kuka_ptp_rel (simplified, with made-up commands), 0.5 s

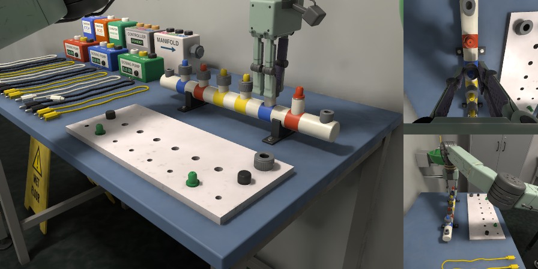R joints -16 105 83 73 78 101 32, 782 -220 896, 0 0 -100, -100 1 0, 29. Torso joints 550. Base. Camera 252 -593 1099, 62 66 -43, 72 -69 -2

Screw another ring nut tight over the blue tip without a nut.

PTP_REL {A1 0.24, A2 -1.58, A3 -2.03, A4 -0.12, A5 2.16, A6 1.42, A7 57.77}
GRIP(24.2)
